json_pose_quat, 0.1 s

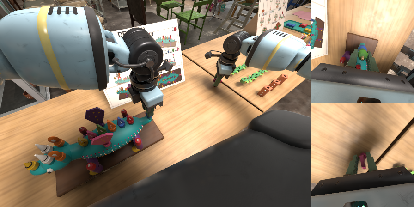R 516 -514 28, -1 -1 -100, 79 -61 0, 26. L 422 -97 132, 0 -1 -100, -99 -12 0, 26. Base. Camera 199 -29 473, 56 -24 -80, -39 -92 0
{"right": {"position": [0.516, -0.514, 0.028], "rotation": [0.002, 0.897, 0.442, -0.004], "gripper": 0.026}, "left": {"position": [0.422, -0.097, 0.132], "rotation": [0.005, 0.747, -0.665, 0.005], "gripper": 0.026}, "base": [0.000, 0.000, 0.000]}

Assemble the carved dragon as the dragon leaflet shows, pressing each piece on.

{"right": {"position": [0.516, -0.515, 0.026]}, "left": {"position": [0.421, -0.096, 0.124], "rotation": [0.005, 0.747, -0.665, 0.004], "gripper": 0.000}}
